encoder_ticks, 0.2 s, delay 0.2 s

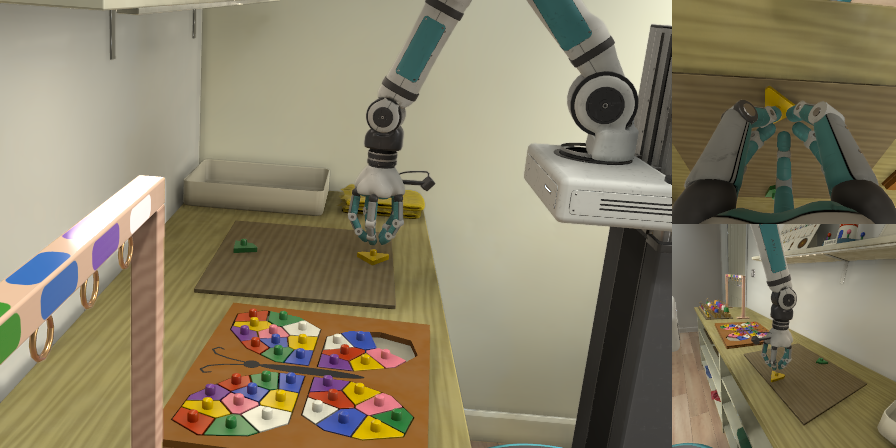R joints 9 29 127 1 24 -50, 459 -60 827, 0 1 -100, 77 64 1, 22, tips 0 -19 146, 18 -6 146, 11 15 147, -11 16 146, -18 -6 147. Torso joints 677. Base. Camera 493 1521 1313, 3 -96 -28, -100 -5 7
2151,2378,3498,2064,2316,1478,22,0,-19,146,18,-6,146,11,15,147,-11,16,146,-18,-6,147,677,0,0,2048

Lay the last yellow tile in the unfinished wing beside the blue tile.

2163,2398,3488,2043,2308,1471,22,0,-19,146,18,-6,146,12,16,147,-12,16,146,-18,-6,146,677,0,0,2048
